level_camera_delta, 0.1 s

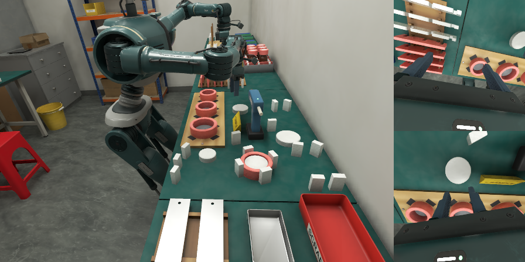R 138 408 980, -1 100 -1, 19 -1 -98, 40. L 124 306 1245, 2 100 -2, -10 -1 -99, 110. Base. Camera 513, -4 52 85, 100 8 0

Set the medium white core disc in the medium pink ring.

R524501502500494499535 L500500500 B500500500
